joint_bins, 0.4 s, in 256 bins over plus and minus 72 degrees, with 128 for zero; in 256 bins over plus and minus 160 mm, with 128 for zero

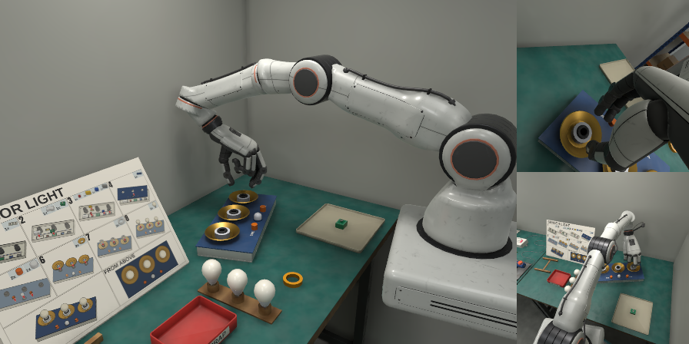R joints 12 67 41 -66 129 101, 672 -227 111, 0 0 -100, -93 -36 0, 46, tips 21 33 176, 34 100 178, 9 100 177, -14 57 94, -30 55 84. Torso joints 576. Base. Camera 151 775 594, 39 -84 -37, -91 -41 -1

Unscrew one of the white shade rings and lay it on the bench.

129 132 124 128 126 128 86 128 128 128 128 128 128 128 128 128 128 128 128 128 128 128 128 128 128 128
